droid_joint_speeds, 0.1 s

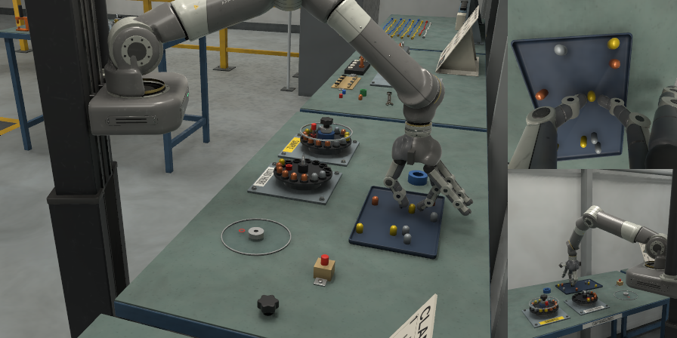R joints -14 66 -37 76 28 58 -21, 724 -99 37, 4 -2 -100, 88 -47 5, 19, tips 0 -22 176, 30 121 161, 0 20 177, -30 125 157. Torso joints 873. Base. Camera 316 -1314 666, 1 91 -41, 100 -2 0

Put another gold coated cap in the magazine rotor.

[0.02, 0.03, 0.02, -0.01, 0.02, -0.03, 0.00, 0.93, 0.000, 0.000, 0.000, 0.000, 0.008, -0.009, 0.000, 0.022, 0.014, 0.000, 0.000, -0.011, 0.000, 0.000, 0.000, 0.00]
